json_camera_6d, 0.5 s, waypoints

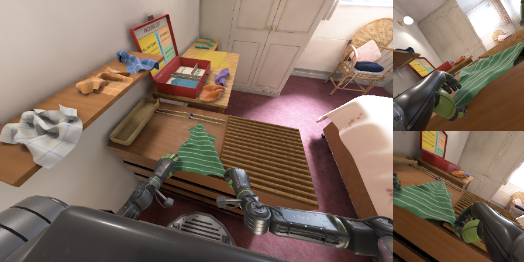R 137 211 594, -21 32 92, 18 -91 36, 0, tips 15 45 122, 21 56 125, 4 56 124, -13 52 122, -28 54 109. L -101 172 667, 32 9 95, -27 96 0, 45, tips 15 -18 124, 21 -77 126, 4 -79 126, -13 -78 121, -28 -80 109. Base. Head 12 50. Camera 1316, 0 -64 -77
{"right": {"position": [0.137, 0.211, 0.594], "rotation": [-0.961, -0.243, -0.135, 0.180, -0.914, 0.362], "gripper": 0.000, "thumb": [0.015, 0.045, 0.122], "index": [0.021, 0.056, 0.125], "middle": [0.004, 0.056, 0.124], "ring": [-0.013, 0.052, 0.122], "little": [-0.028, 0.054, 0.109]}, "left": {"position": [-0.101, 0.172, 0.667], "rotation": [0.908, 0.261, -0.327, -0.275, 0.962, 0.003], "gripper": 0.045, "thumb": [0.015, -0.018, 0.124], "index": [0.021, -0.077, 0.126], "middle": [0.004, -0.079, 0.126], "ring": [-0.013, -0.078, 0.121], "little": [-0.028, -0.080, 0.109]}, "base": [0.000, 0.000, 0.000], "head": [0.208, 0.872]}

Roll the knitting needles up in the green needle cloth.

{"right": {"position": [0.137, 0.211, 0.594], "rotation": [-0.961, -0.242, -0.135, 0.180, -0.914, 0.363], "gripper": 0.000, "thumb": [0.017, 0.055, 0.118], "index": [0.020, 0.048, 0.122], "middle": [0.004, 0.054, 0.123], "ring": [-0.013, 0.052, 0.122], "little": [-0.028, 0.054, 0.109]}, "left": {"position": [-0.104, 0.173, 0.658], "rotation": [0.909, 0.260, -0.327, -0.274, 0.962, 0.003], "gripper": 0.032, "thumb": [0.015, -0.025, 0.124], "index": [0.021, -0.070, 0.126], "middle": [0.004, -0.072, 0.125], "ring": [-0.013, -0.069, 0.121], "little": [-0.028, -0.071, 0.109]}, "base": [0.000, 0.000, 0.000], "head": [0.206, 0.872]}
